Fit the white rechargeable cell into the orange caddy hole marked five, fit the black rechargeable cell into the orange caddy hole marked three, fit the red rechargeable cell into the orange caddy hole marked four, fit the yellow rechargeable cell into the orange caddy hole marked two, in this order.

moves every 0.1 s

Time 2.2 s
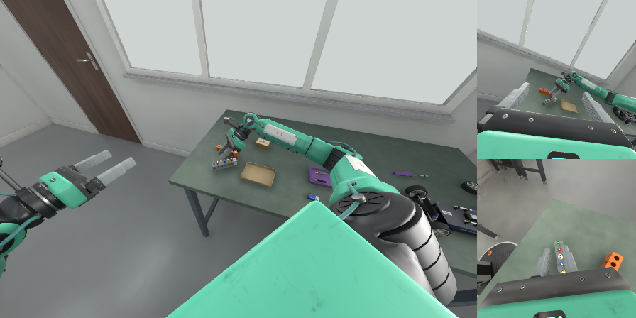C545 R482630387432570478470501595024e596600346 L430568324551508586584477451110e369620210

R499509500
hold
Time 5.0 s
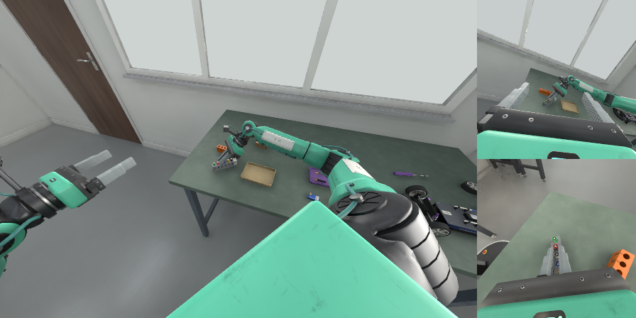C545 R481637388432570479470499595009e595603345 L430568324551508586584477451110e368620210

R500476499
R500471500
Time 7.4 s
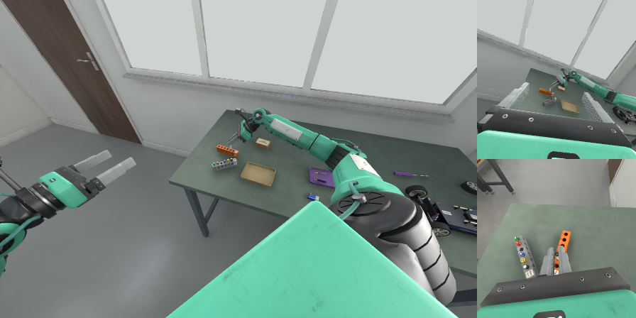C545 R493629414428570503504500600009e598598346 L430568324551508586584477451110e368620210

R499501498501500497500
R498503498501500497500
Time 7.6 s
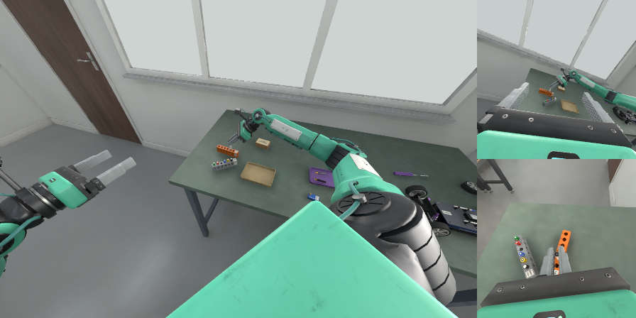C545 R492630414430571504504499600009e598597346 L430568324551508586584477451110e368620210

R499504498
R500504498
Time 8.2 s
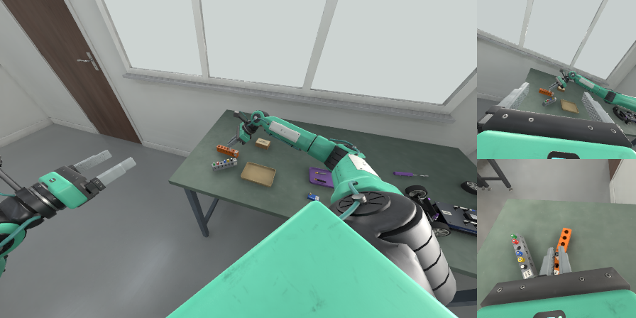C545 R492633413430572504504499600009e597598346 L430569324551508586584477451110e368620210

R500504499
R500503499
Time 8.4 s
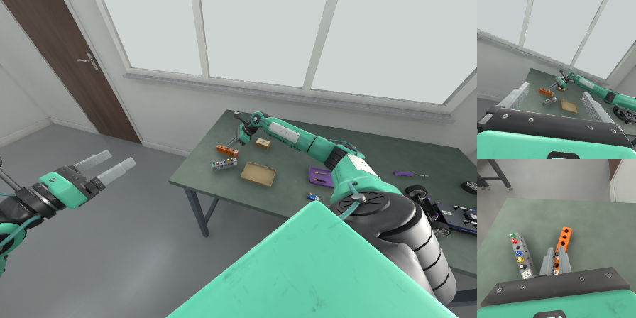C545 R492634413430572504504498600009e597599346 L430568324551508586584477451110e368620210

R500503499
R501503499
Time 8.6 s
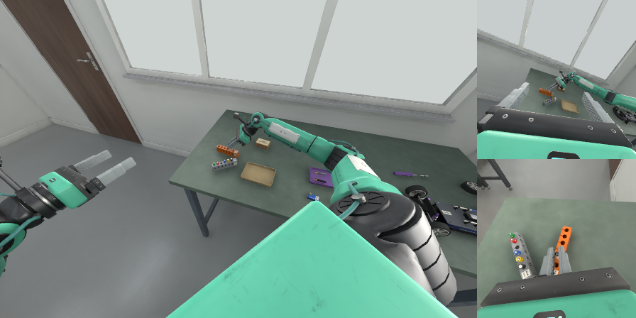C545 R492635413430572504504498600009e597599346 L430568324551508586584477451110e368620210

R501504499
R500504499
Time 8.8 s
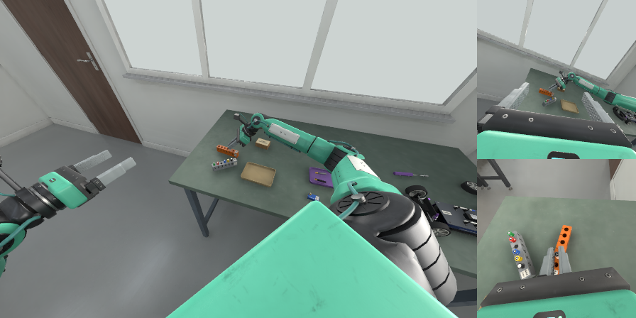C545 R492636413430572504504498600009e597599345 L430568324551508586584477451110e368620210

R500504499
R500504499
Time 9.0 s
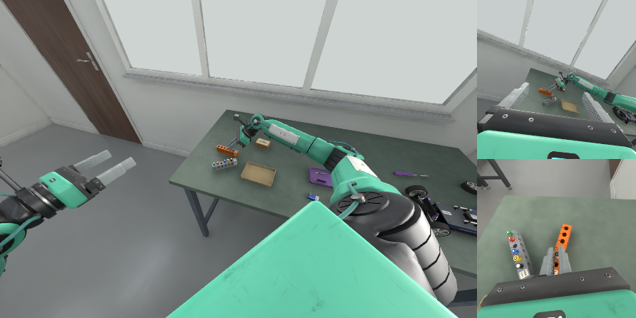C545 R492637413430572504504498600009e597600345 L430568324551508586584477451110e368620210

R500504498
hold
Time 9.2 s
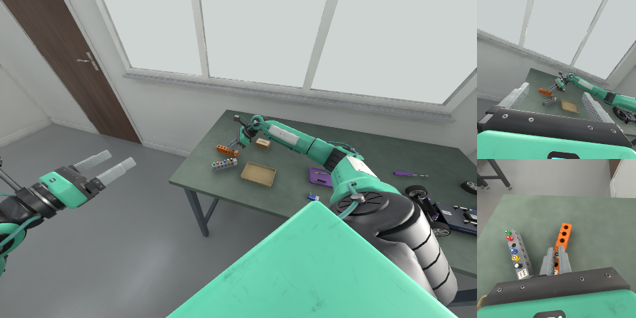C545 R492638413430572504504498600009e597600345 L430568324551508586584477451110e368620210

R500500498
hold
hold
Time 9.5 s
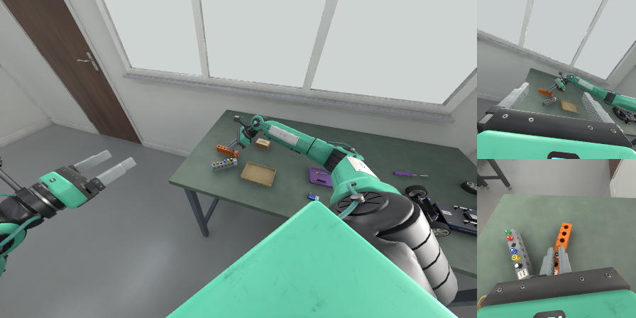C545 R492638413430572504504498600009e597600345 L430568324551508586584477451110e368620210

R500500499500500500515
hold
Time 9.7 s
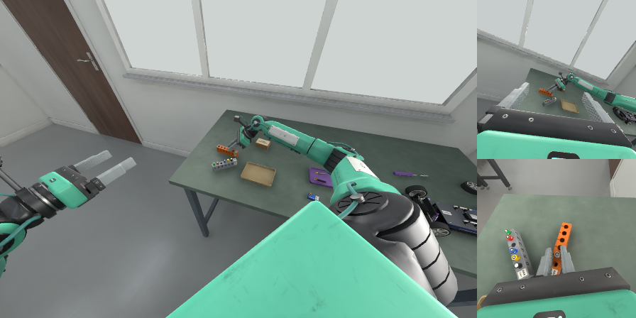C545 R492639413430572504504498600024e597600345 L430569324551508586584477451110e368620210

hold
hold
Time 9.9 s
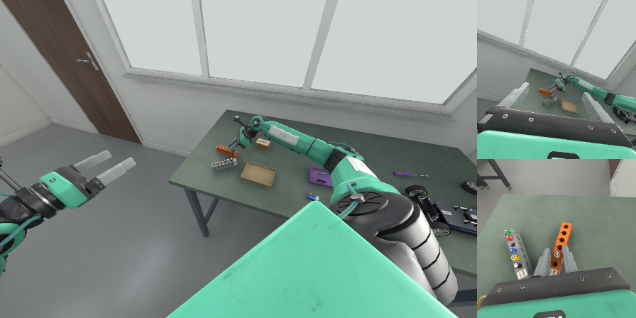C545 R492639413430572504504498600024e597600345 L430569324551508586584477451110e368620210

R499494499
R500488499
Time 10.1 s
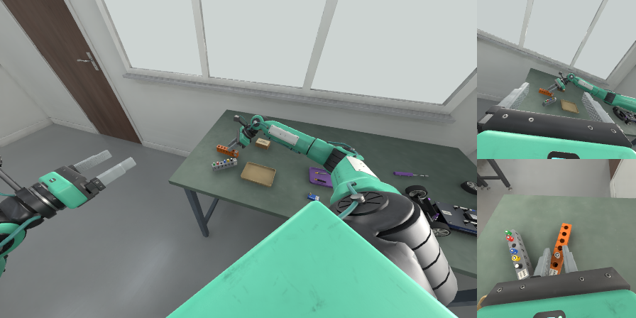C545 R492638413430572504504498600024e597600345 L430568324551508586584477451110e368620210

R501481494500498500500
R501477487500494500500
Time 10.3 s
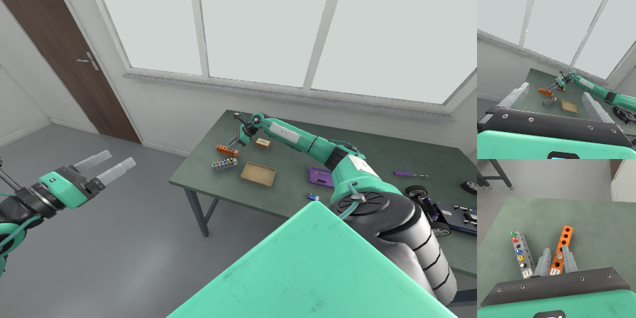C545 R492633412430572502502498600024e598599345 L430568324551508586584477451110e368620210

R502479480500490500500
R502486473499486501500
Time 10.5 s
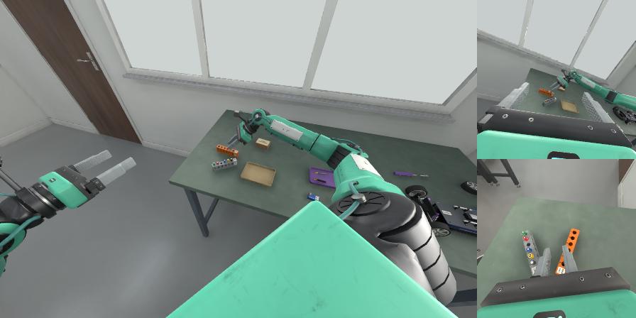C545 R493629407430572496493498600024e599597346 L430568324551508586584477451110e368620210

R503494469499484502500
R504499468499483502500
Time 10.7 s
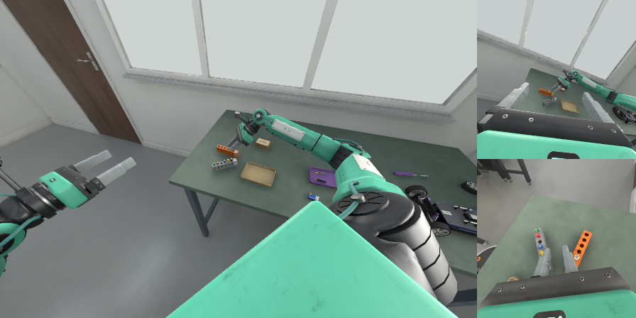C545 R493629400430571487481499598024e600597345 L430568324551508585584477451110e368620210

R504503471499485501500
R502508476499490500500
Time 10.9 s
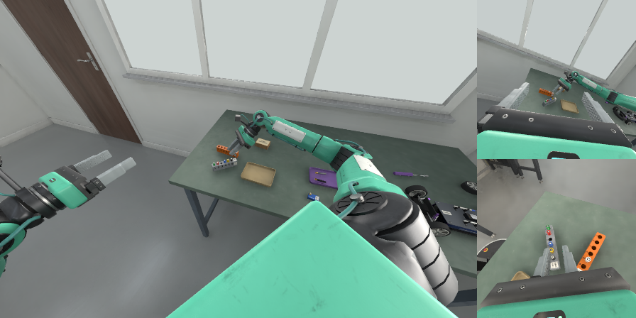C545 R494630395432570480471499596024e601597344 L430568324551508585584477451110e368620210

R501509484500495500500
R501506492500498500500
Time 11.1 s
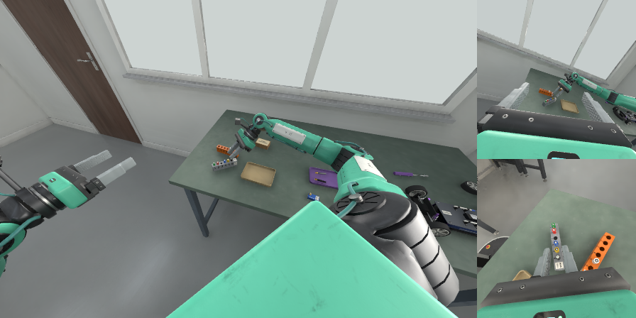C545 R494632392432570478468499595024e602598343 L430569324551508586584477451110e368620210

R500502497
hold
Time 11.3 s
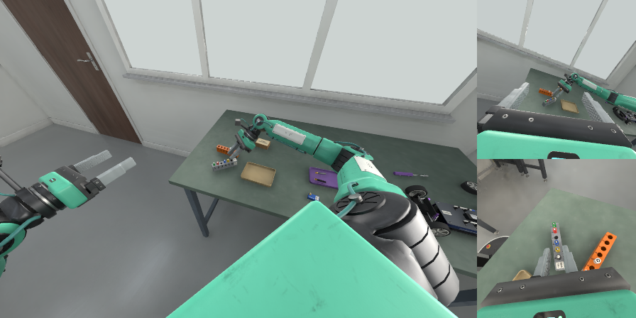C545 R494633392432570478468499595024e602598343 L430568324551508586584477451110e368620210

hold
R500499499
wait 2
R500509499
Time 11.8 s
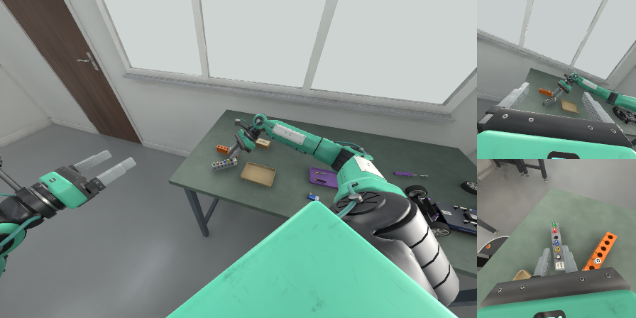C545 R494633392432570478468499595024e602598343 L430568324551508586584477451110e368620210

R500517499
R500514499
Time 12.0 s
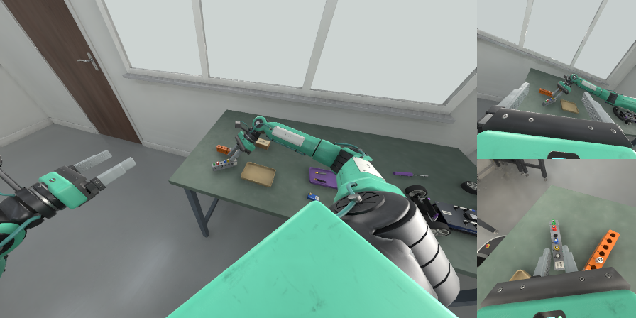C545 R494637392432570478468499595024e601600343 L430568324551508586584477451110e368620210

R501506499
R501501499
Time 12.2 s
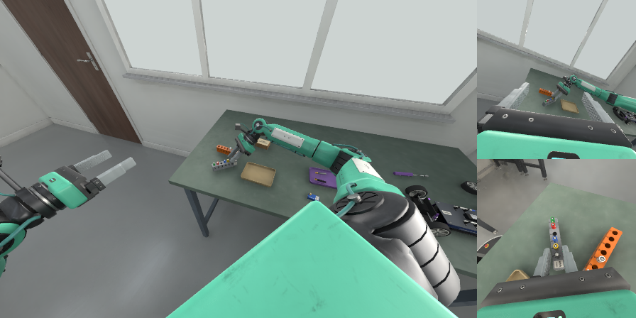C545 R494639392432570478468499595024e601600342 L430569324551508586584477451110e368620210

hold
R500499499
hold
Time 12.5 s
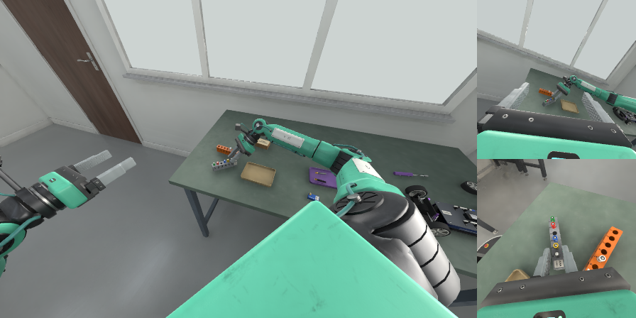C545 R494639392432570478468499595024e601600342 L430568324551508586584477451110e368620210

R500499499500500500476
hold
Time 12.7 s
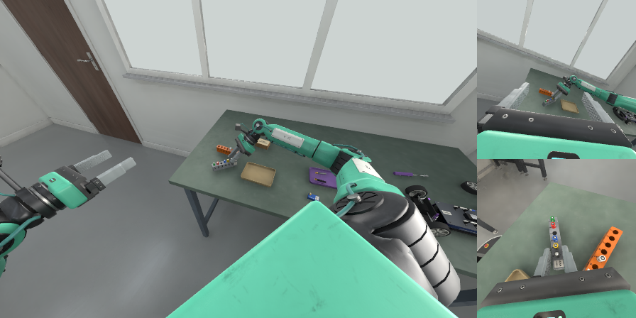C545 R494639392432570478468499595012e601600342 L430568324551508586584477451110e368620210

hold
hold
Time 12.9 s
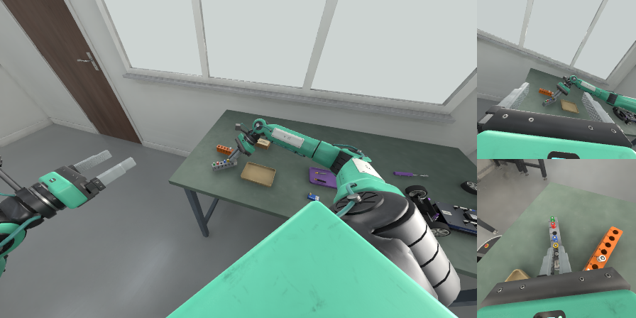C545 R494639392432570478468499595009e601600342 L430568324551508586584477451110e368620210

R500497499
R500491499
